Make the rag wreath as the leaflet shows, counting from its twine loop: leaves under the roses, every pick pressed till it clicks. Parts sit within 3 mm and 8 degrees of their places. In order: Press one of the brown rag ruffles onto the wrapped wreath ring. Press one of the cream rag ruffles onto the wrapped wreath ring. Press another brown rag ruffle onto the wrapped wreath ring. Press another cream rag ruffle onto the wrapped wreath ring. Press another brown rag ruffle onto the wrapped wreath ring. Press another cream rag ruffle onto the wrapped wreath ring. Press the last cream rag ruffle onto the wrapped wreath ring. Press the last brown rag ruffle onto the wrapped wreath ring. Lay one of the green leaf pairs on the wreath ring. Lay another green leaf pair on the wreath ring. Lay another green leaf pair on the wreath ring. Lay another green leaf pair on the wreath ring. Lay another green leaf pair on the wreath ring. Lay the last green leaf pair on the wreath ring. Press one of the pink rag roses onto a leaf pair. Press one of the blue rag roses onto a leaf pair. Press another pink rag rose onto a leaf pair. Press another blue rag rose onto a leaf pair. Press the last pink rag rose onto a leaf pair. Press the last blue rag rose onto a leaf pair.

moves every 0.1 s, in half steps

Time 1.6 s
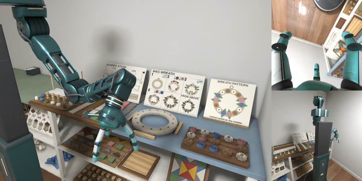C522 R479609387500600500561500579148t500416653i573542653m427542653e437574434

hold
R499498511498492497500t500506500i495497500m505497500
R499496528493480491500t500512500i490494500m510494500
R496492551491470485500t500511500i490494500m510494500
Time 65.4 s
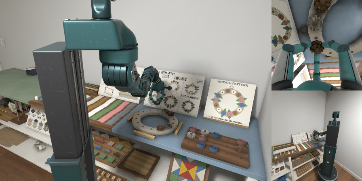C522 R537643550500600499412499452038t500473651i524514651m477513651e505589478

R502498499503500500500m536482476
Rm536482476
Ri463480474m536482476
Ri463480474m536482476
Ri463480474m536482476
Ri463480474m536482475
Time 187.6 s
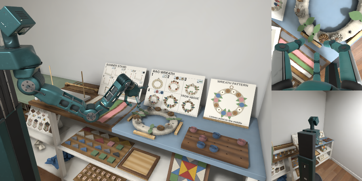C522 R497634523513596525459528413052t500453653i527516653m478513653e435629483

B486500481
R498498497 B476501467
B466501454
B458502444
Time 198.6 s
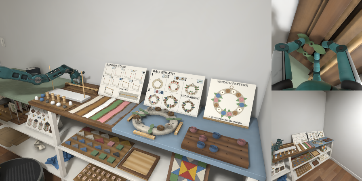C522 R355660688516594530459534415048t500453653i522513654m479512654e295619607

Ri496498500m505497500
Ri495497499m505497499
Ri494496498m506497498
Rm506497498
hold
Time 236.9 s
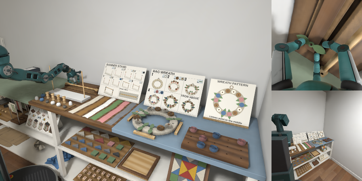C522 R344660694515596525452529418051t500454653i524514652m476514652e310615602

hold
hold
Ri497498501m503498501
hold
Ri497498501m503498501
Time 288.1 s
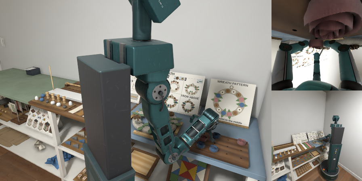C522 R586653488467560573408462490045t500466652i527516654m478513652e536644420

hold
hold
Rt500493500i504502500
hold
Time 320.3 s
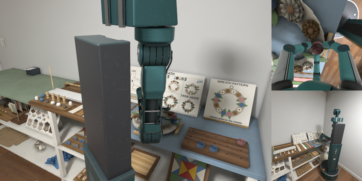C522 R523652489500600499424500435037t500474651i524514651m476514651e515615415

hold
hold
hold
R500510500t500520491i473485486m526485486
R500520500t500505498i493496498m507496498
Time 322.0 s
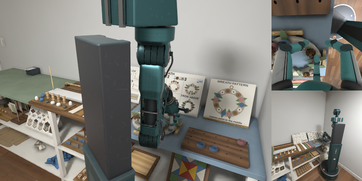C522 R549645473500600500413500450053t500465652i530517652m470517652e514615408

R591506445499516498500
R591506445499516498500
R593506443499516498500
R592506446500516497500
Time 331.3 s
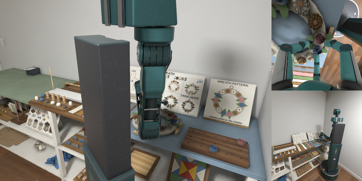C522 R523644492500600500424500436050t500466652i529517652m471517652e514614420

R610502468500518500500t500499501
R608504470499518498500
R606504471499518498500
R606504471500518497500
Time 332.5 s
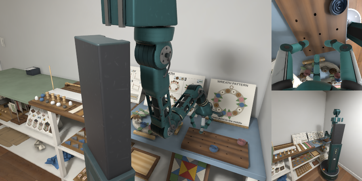C522 R593646471499600500404499473052t500465653i530517652m470517653e531612425

R608502472500518497500
R608504470500518497500
R608502470499518498500
R606502471499520498500
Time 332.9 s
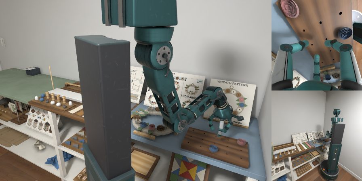C522 R617646464499600500401499486052t500465653i530517652m470517653e546607429

R605502472500520497500
R596502474500516497500
R584502478499514498500
R563502484499512498500
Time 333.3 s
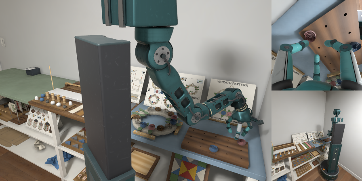C522 R638647458499600500400499499052t500465653i530517652m470517653e561599431

R543500490502508499500
R519498495
R506498501
R500500503499500498500
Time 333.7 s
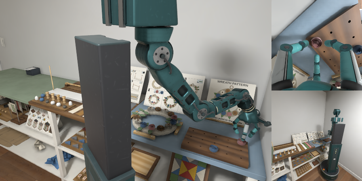C522 R643647456500600500400500503052t500465653i530517652m470517653e565595431

hold
hold
hold
R500518500
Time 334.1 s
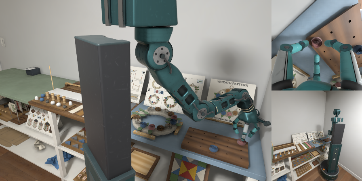C522 R643647457500600500400500503052t500465653i530517652m470517653e565595432

R500534500
R500542500
R500538500
R498524501
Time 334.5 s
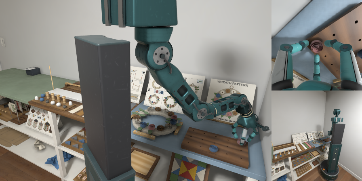C522 R644655457500600500400500503052t500465653i530517652m470517653e565595432

hold
hold
hold
R500500500t500506500i495497500m505497500
R502502499i491495500
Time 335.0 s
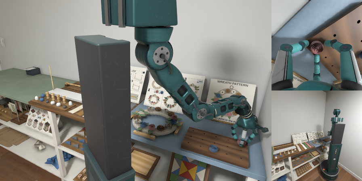C522 R643656457500600500400500503051t500466653i529517653m471517653e565595432

Rt500506500i496497500
R500502500t500506500i495497500m505497500
R500500500t500507498i492495497m509495497
R500496500t500519491i476486487m524486487
R500482500t500523489i471484483m528484483
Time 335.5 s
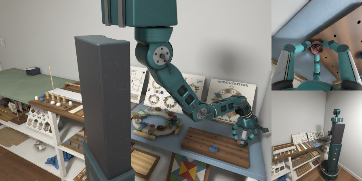C522 R643656457500600500400500503039t500472653i524514652m475514652e565595431

R500464500t500521490i473485485m526485485
R498444501500496500500t500522490i472484484m527484485
R492432503500490500500t500523489i472484483m528484484
R468440517500482500500t500524488i470483481m530483482
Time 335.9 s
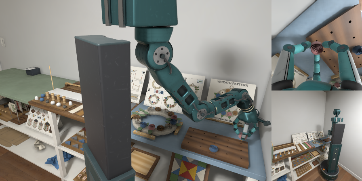C522 R643645457500600500400500499038t500473652i523514652m476514652e565596431

R436458535500476500500t500527486i467481478m533481479
R413478547500478500500t500530484i464479475m536479476
R402490553500482503500t500531483i462478473m538479474
R398500554500482503500
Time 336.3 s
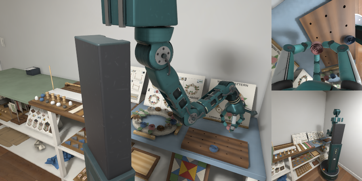C522 R626639466501600500401501484038t500473652i523513652m476514652e554602432

R398502554500480500500
R398504554500480500500
R398504554500480503500
R399504556500480503500
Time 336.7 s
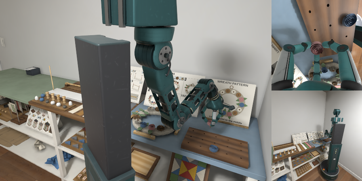C522 R604639478501600500405501469038t500473652i523513652m476514652e541608433

R399504556500480503500
R400502554501480502500
R399502553501480502500
R399502553501480502500
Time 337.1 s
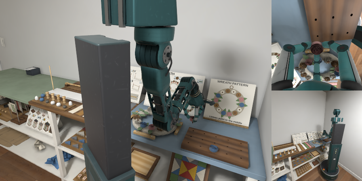C522 R585640489501600500410501457038t500473652i523513652m476514652e531610433

R400502554500480503500
R400502554498480501500
R399504556500480500500
R398504554501480502500
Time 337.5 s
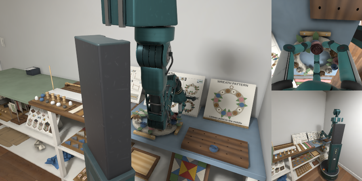C522 R560640502501600500419501442038t500473652i523513652m476514652e524610436

R399502553501480502500
R399500553501480502500
R400500554501480502500
R400502554500480503500
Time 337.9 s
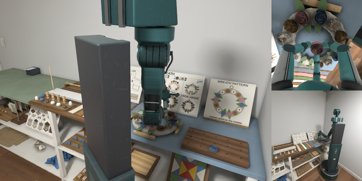C522 R538641514501600500428501430038t500473652i523513652m476514652e518609441

R400502554501480502500
R399502556501480502500
R399502553500480500500
R408502548500482500500
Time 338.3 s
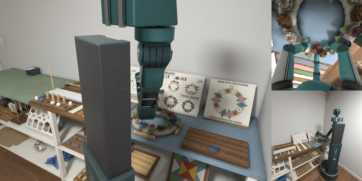C522 R516641526501600500440500420038t500473652i523513652m476514652e511605450

R421502541501484502500
R442500532501488502500
R459498522501492502500
R479498512
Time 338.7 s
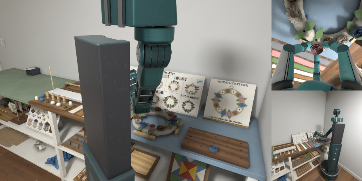C522 R503642533501600500447500415038t500473652i523513652m476514652e506601456

hold
hold
hold
hold
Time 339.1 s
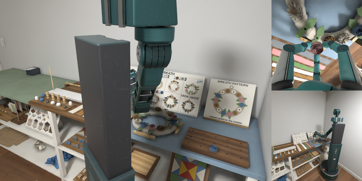C522 R502641534500600500448500415038t500473652i523513652m476514652e505601456

R508516497
R515532496
R513538497
R509534498
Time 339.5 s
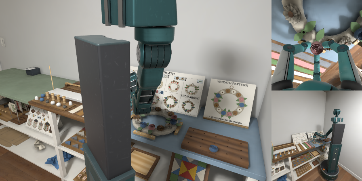C522 R504647533500600500448500415038t500473652i523513652m476514652e507602454

R504532499500498500500
R503528500
R501518502
R502508499
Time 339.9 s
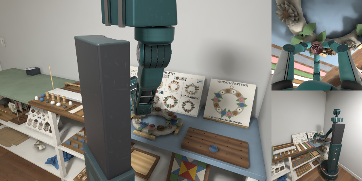C522 R504653533500600500448500414038t500473652i523513652m476514652e507603454

hold
Rm538479473
hold
R502502499
R502512499m538479474
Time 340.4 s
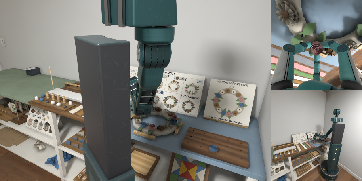C522 R504653533500600500448500414038t500473652i523513652m476514652e507603453

R502520499i462479473m538479474
R502522499m538479473
R502526499m538479473
R502528499m538480474
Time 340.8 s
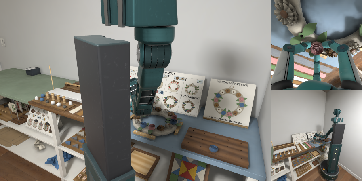C522 R504654533500600501449501414037t500473651i523513651m476514651e507603454

R502528499
hold
R502524499
R502514499
R502502499
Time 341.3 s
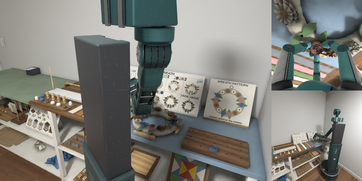C522 R504654533500600501448501414037t500473651i523513651m476514651e507603454

R502490499
R502482499
R502482499
hold
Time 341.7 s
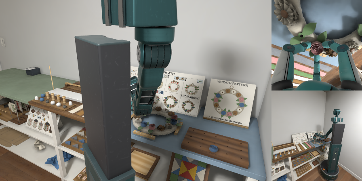C522 R505652533500600500448500414037t500473651i523513652m476514651e507603453

hold
hold
hold
hold
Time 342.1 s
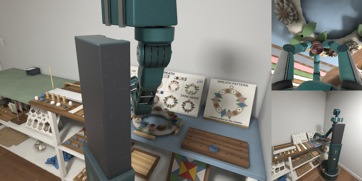C522 R505652533500600500448500414037t500473651i523513652m476514651e507603453

R499496498
hold
hold
hold
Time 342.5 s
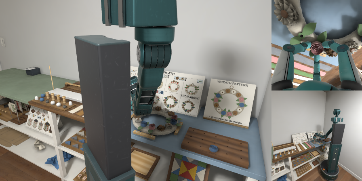C522 R505652533500600500448500414037t500473651i523513652m476514651e507603453

R500512500t500518493i477487488m523487489
R500520500t500502499i497499499m503499499
R500514497t500499500i501500500m499500500
R500500497t500499500i501501500
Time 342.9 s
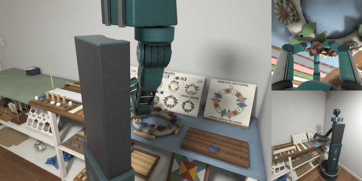C522 R504654533500600500448500414042t500470652i525514652m474515652e507603453

R502486499t500499500i501501500m499500500
R503468498500502500500t500499500i502501500m499501500
R513452490500508500500t500497500i503502500m497501500
R526450475498514501500i504502500
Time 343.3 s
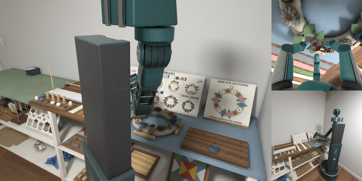C522 R506647532500600500445500416047t500468652i527516652m472516652e507603453

R552466452500518500500t500497500m497502500
R574488432500518500500i502501500
R584502422498518501500
R586504421497520500500t500499500
